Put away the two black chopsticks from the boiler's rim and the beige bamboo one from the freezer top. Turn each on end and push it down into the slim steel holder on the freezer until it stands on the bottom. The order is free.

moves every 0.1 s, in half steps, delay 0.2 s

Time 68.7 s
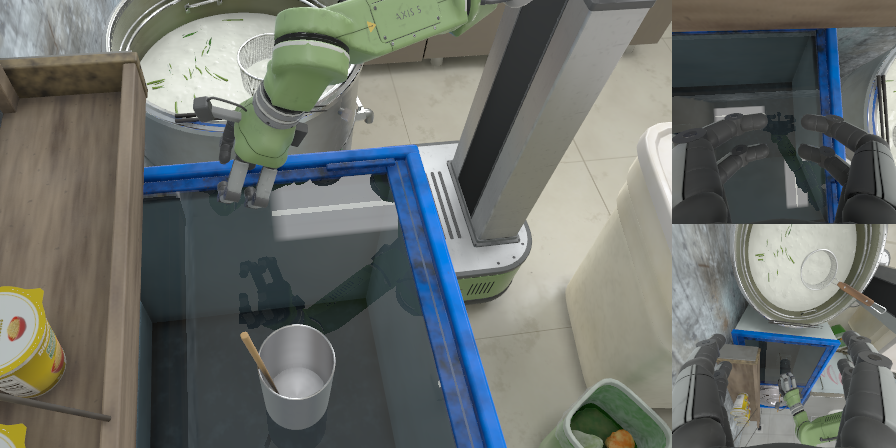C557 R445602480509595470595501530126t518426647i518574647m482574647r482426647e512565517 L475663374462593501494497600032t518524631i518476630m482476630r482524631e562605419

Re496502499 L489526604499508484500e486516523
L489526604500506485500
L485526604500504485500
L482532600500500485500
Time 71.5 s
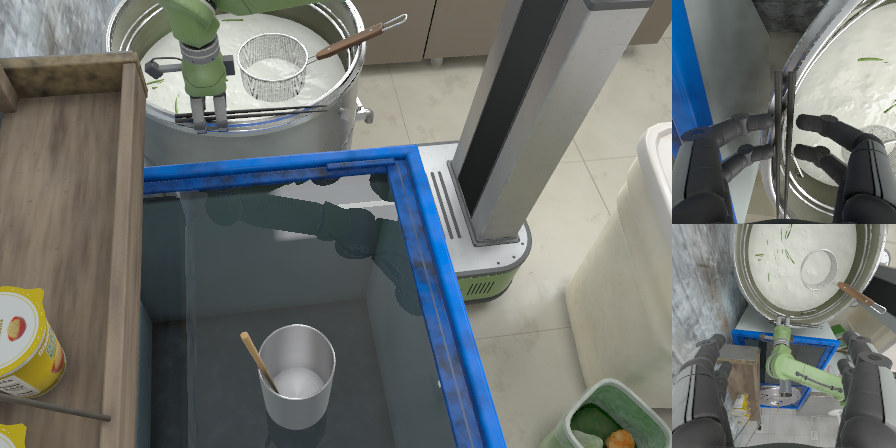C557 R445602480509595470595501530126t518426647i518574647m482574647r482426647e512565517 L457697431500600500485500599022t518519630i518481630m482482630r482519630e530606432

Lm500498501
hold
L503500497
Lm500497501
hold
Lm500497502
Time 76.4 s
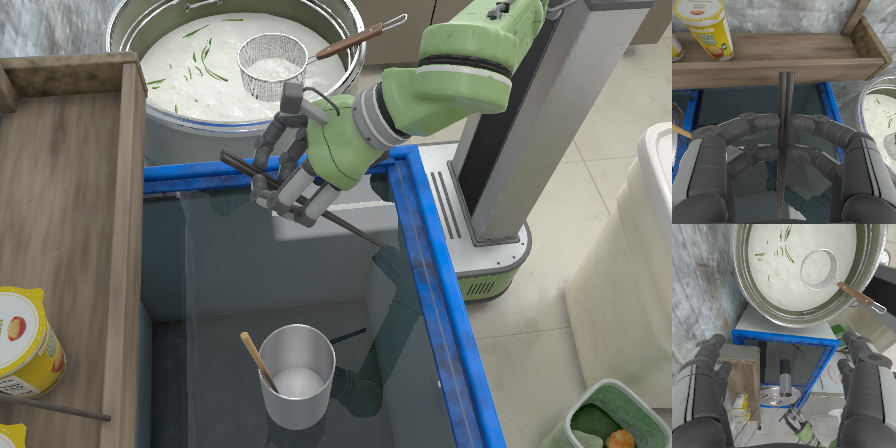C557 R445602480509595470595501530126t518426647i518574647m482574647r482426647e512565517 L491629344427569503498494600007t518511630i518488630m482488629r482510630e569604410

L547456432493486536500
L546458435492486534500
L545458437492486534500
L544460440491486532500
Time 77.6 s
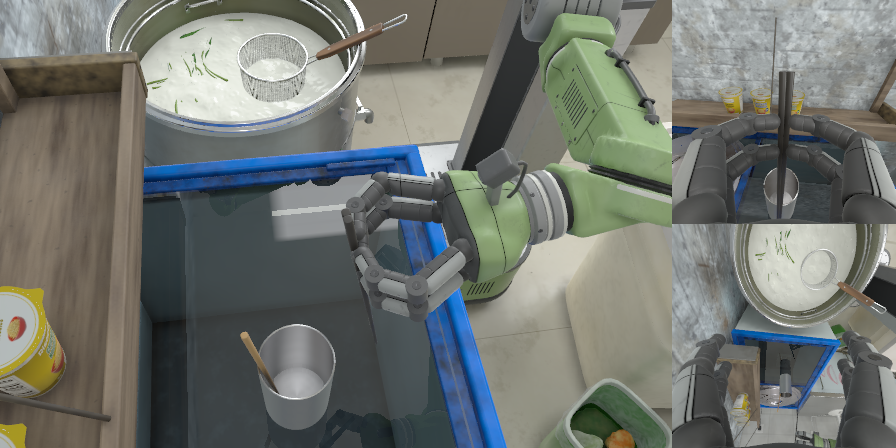C557 R445602480509595470595501530126t518426647i518574647m482574647r482426647e512565517 L510609311404519478478500598007t518511630i518488630m482488629r482510630e578608401

hold
hold
L501498504
L502496506
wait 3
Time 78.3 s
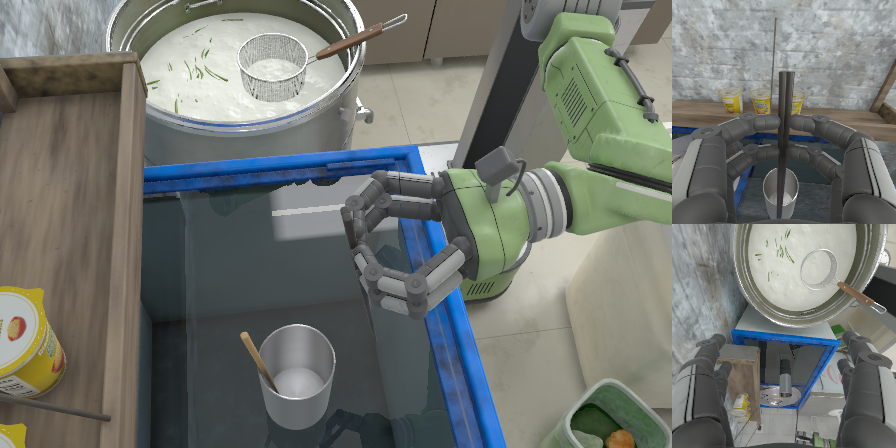C557 R445602480509595470595501530126t518426647i518574647m482574647r482426647e512565517 L510608311404519478478500598007t518511630i518488630m482488629r482510630e578608401

L496500501499500504500t500493496i500512493m500511494r500488493
L491500499499500509500m500512494r500487493
L482502495498500513500i500513493
L475510493498500520500
L475536495496500527500r500486492
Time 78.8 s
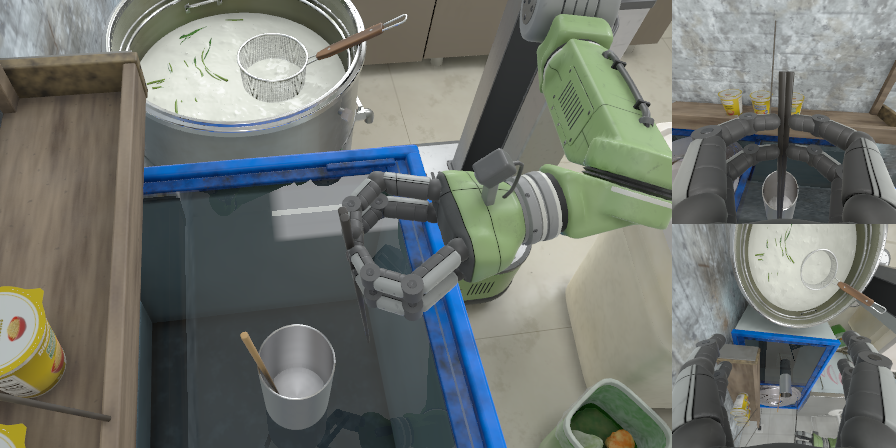C557 R445602480509595470595501530126t518426647i518574647m482574647r482426647e512565517 L509609311404516478478499598007t518511630i518488630m482488629r482510630e578608401

L485562499497500528500i500513492
L503586501497500522500
L518594505496498514500
L523592507497498509500
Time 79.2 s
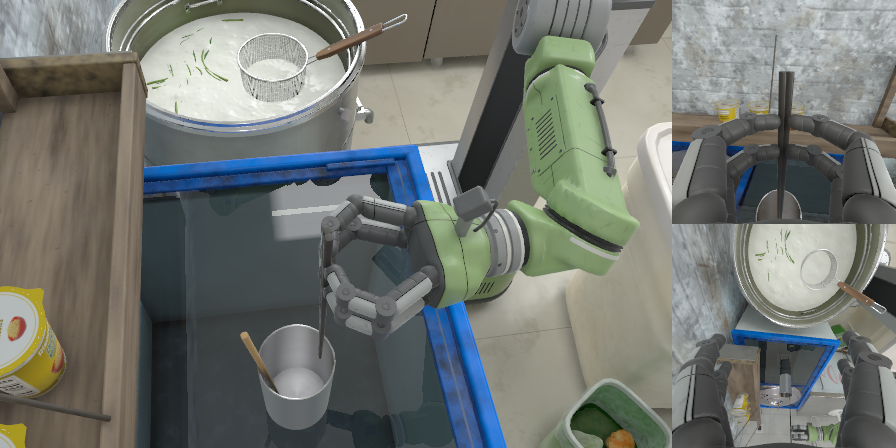C557 R445602480509595470595501530126t518426647i518574647m482574647r482426647e512565517 L504616310402499479479498598007t518511630i518488630m482488630r482510630e576613399

L521582508499500509500
L517568507500500506500
L513552506499500504500
L508538504
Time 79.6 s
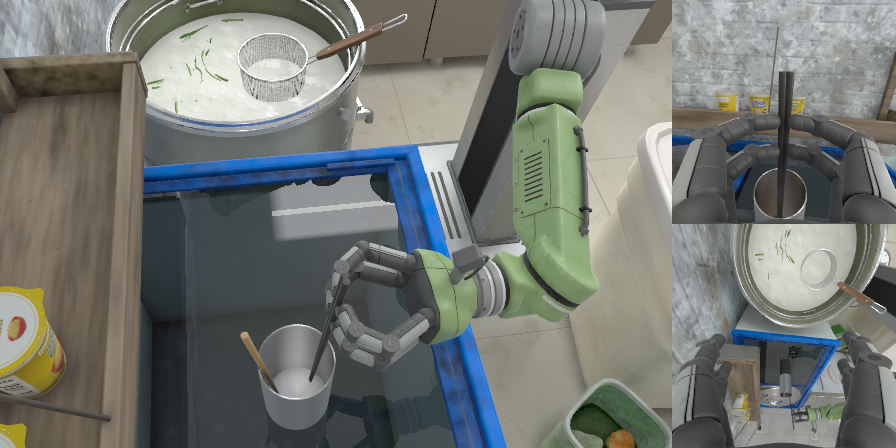C557 R445602480509595470595501530126t518426647i518574647m482574647r482426647e512565517 L507633310403490478478498598007t518511630i518488630m482488630r482510630e577619397

L503530501
L501522502
L499516503
L501506502
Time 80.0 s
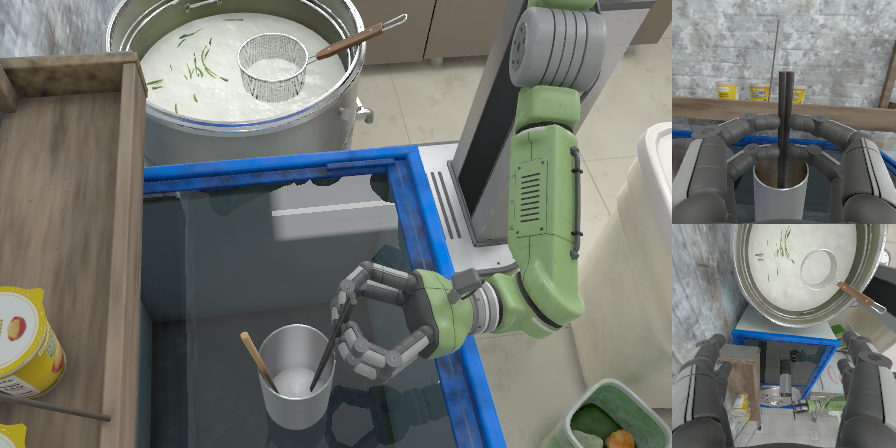C557 R445602480509595470595501530126t518426647i518574647m482574647r482426647e512565517 L509645311403487478478498598007t518511630i518488630m482488630r482510630e577621394

L501504504
hold
hold
L501506502
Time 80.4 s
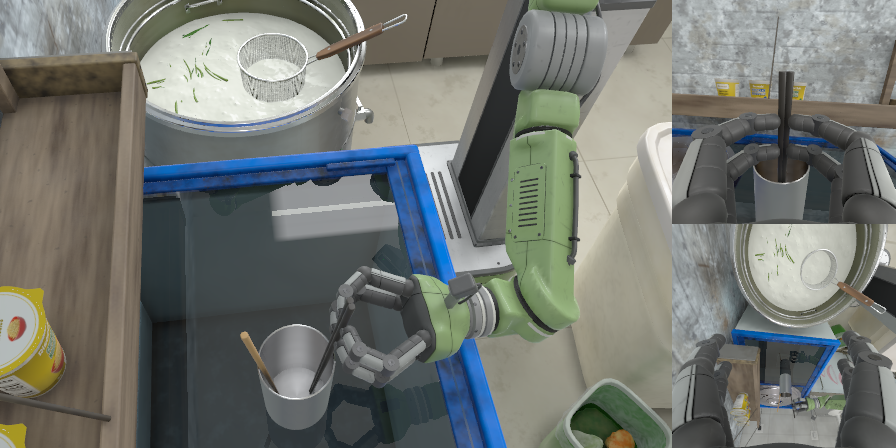C557 R446602480509595470595501530126t518426647i518574647m482574647r482426647e512565517 L509647311403487478478498598007t518511630i518488630m482488630r482510630e577621393

L501508502
hold
hold
Lt500495496i500510494m500509495r500489493
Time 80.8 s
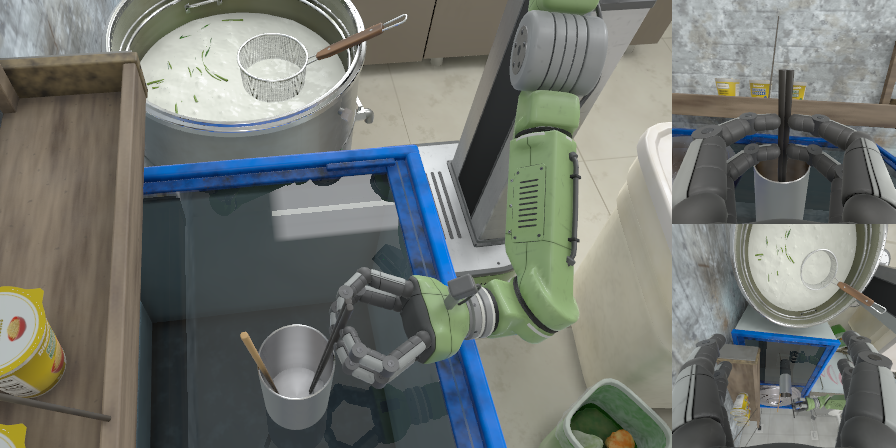C557 R446602480509595470595501530126t518426647i518574647m482574647r482426647e511565517 L509647310403487478478498598007t518511630i518488630m482489630r482511631e577620392

Lt500498499i500504498m500503498r500496498
Lt500501500i500499500m500499500r500501500
Lt500502500
L501500502t500503500i500497500m500498500r500503500
Lt500505500i500494500m500494500r500507500
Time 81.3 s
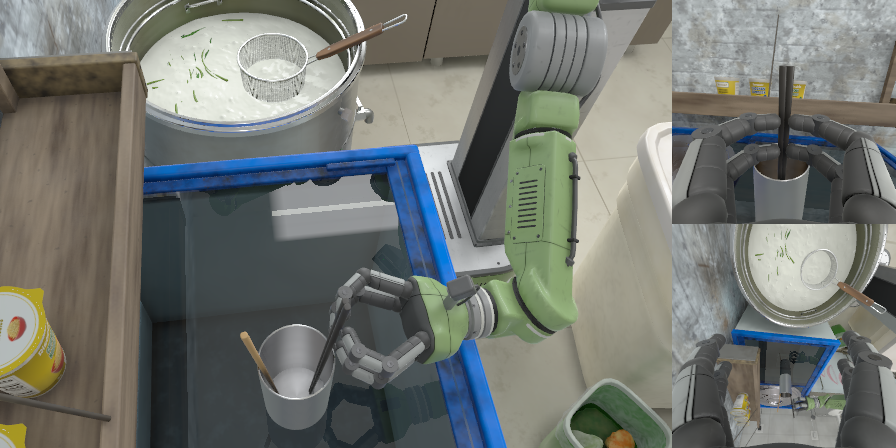C557 R445602480509595470595501530126t518426647i518574647m482574647r482426647e511565517 L509648311403488478478498598007t518512630i518488630m482488630r482511631e577621392

Lt500511502i500489501m500489501r500512500
Lr500511500
Lt500506501r500507500
Lt500502499i500497500m500497500
